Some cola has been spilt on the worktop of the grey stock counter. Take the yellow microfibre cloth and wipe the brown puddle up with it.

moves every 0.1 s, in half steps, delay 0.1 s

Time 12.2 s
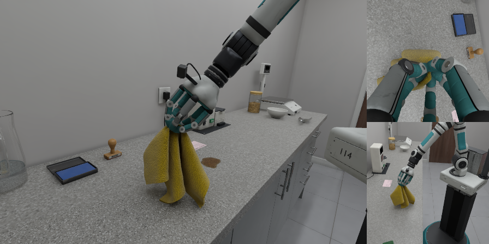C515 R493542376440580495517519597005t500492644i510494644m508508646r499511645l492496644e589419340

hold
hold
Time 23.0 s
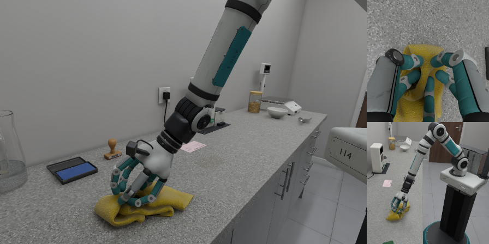C515 R466579355440578483496519598045t500466647i530490646m518524646r486523645l472490646e548441350

R504478502500498500500t500488500i513496500m509513500r478525497l478493499
R508468502502498500500m503504500r484516497l486495499
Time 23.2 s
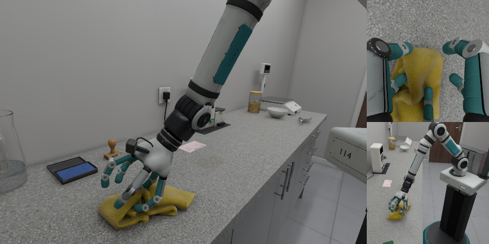C515 R466578355440578483496519598090t500447646i550484646m530542646r469544646l452485646e549440350

R514450506504496500500r495505499l491497499
R520434507506494498500r506493502l500500501
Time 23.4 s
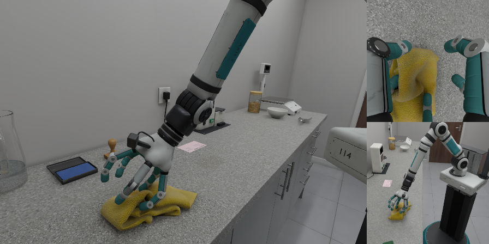C515 R467574355440578483495518598100t500446647i551483646m531543646r459554644l444482646e551438349

R528422513506494498500r509490503l506502501
R535416517506494498500r508491502
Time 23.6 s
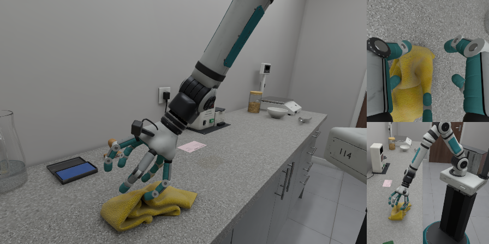C515 R469566356441579483493516598097t500447647i551483646m531543646r463550645l443481646e557433347

R541418521508494500500l505502501
R545422525508494500500
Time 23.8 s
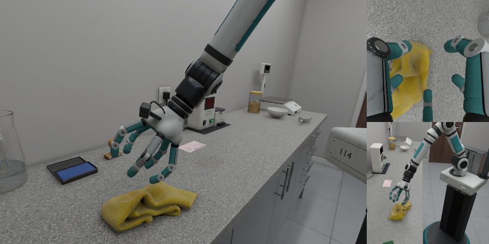C515 R473557358441579484491513599092t500447647i551483646m531543646r468544647l447483646e565428346

R547432525506494498500
R545442527504494498500l501500500
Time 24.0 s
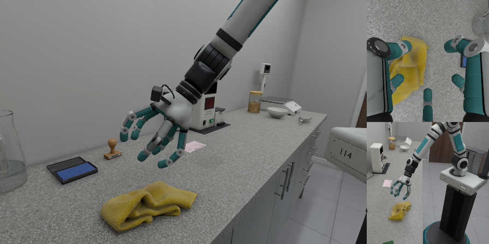C515 R478549361442580485489510599091t500447647i551483646m531543646r468543647l449484647e573424343

R539456521504496498500
R529468517
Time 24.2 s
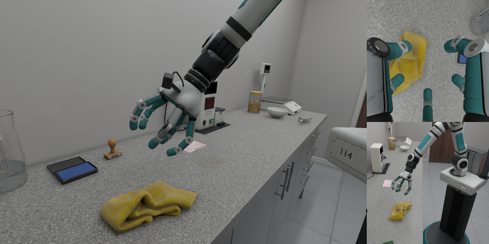C515 R482544364442580485487509599091t500447647i551483646m531543646r469543647l449484647e580421341

R516484510
hold
